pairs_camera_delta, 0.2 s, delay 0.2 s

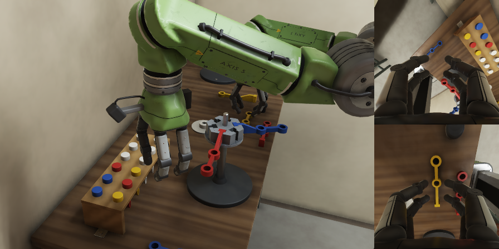R 193 -50 1214, -3 85 53, 94 21 -27, 30, tips 18 -23 147, 18 23 147, -18 23 147, -18 -23 147. L -43 68 668, -3 85 53, -46 -48 75, 30, tips 18 23 146, 18 -23 147, -18 -23 147, -18 23 147. Base. Camera 647, 3 -85 -52

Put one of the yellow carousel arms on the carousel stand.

R: position x=-2 y=+24 z=+12 grip=-19 thumb thumb_x=+0 thumb_y=+9 thumb_z=+0 index index_x=+0 index_y=-11 index_z=+0 middle middle_x=+0 middle_y=-10 middle_z=+0 ring ring_x=+0 ring_y=+9 ring_z=+0 | L: position x=+0 y=+0 z=+0 grip=-1 thumb thumb_x=+0 thumb_y=+0 thumb_z=+0 index index_x=+0 index_y=+0 index_z=-1 middle middle_x=+0 middle_y=+0 middle_z=-1 ring ring_x=+0 ring_y=+0 ring_z=-1 | base forward=+0 left=+0 turn_left=+0.0
